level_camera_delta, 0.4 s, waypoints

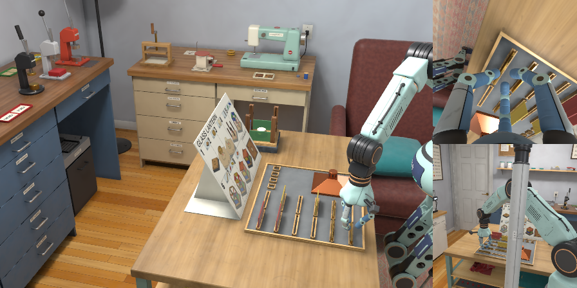R 406 866 1095, 0 100 0, -97 0 25, 21, tips 0 -18 147, 16 9 146, -16 9 146. Base. Camera 1780, 0 48 88, 100 0 0

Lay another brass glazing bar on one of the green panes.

R499529500500500500501i500500500m500500500 B500500500
